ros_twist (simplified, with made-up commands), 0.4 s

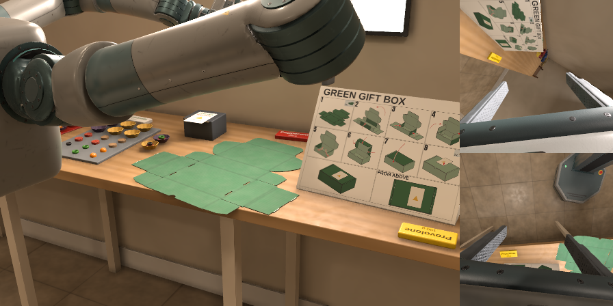R 377 -467 436, 0 0 -100, 0 100 0, 128. L 672 -197 414, 43 -84 -33, 67 6 74, 128. Base. Camera -347 -951 633, 70 61 -37, 65 -76 -3

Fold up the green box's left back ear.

right_twist: {linear: {x: 0.000, y: 0.001, z: 0.000}, angular: {x: 0.00, y: 0.00, z: 0.00}}
right_gripper: {position: 0.128}
left_twist: {linear: {x: 0.023, y: 0.281, z: -0.284}, angular: {x: 0.19, y: 1.43, z: 1.30}}
left_gripper: {position: 0.128}
cmd_vel: {linear: {x: 0.000, y: 0.000}, angular: {z: 0.000}}
